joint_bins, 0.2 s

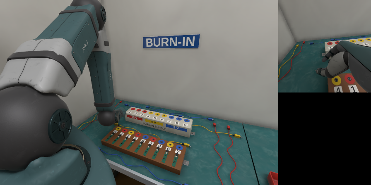R joints -40 53 131 -62 60, 418 345 81, 6 72 -69, 100 -7 1, 14, tips 15 26 125, 15 67 125, 6 43 75. Torso joints 713. Base. Camera 62 -236 508, 64 66 -39, 70 -71 -6

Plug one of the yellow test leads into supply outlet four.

127 144 119 119 130 37 128 128 128 128 128 128 128 128 128 128 128 128 128
